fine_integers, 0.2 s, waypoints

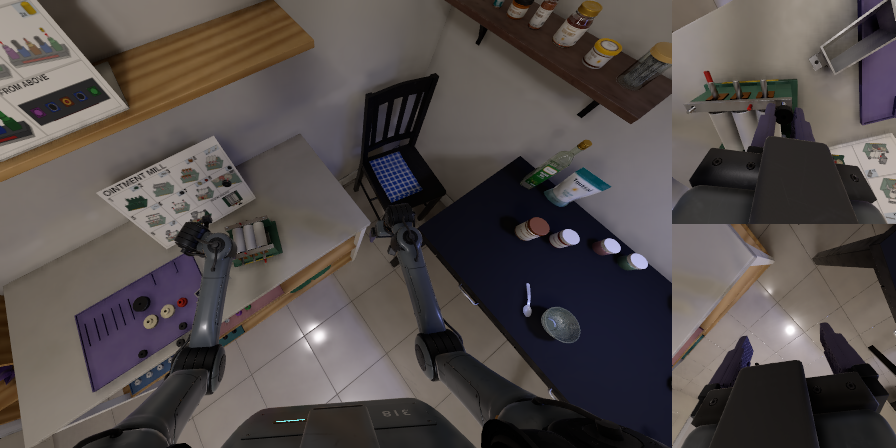R 468 -208 97, 0 0 -100, 0 -100 0, 94. L 427 373 130, 0 0 -100, -1 100 0, 25. Base. Camera 216 -3 921, 36 -2 -93, -6 -100 0
46848,-20790,9742,-31415,0,1,9400,42679,37311,13026,123,-31389,8,2457,0,0,0

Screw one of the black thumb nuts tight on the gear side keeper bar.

46853,-20791,9744,-31416,0,0,9400,42684,37410,12426,123,-31389,5,0,7,13,0
